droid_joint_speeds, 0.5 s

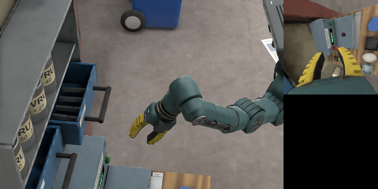R joints 26 27 73 33 -22 -109 -63, 409 -353 1220, 16 -48 -86, -38 77 -50, 42. Torso joints 349. Base. Camera 1229 59 2293, -64 -32 -70, -44 90 0

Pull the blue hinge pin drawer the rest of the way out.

[0.00, 0.84, -0.30, -0.35, -0.14, 0.02, 0.00, 0.60, 0.000, 0.000, 0.000, 0.000]
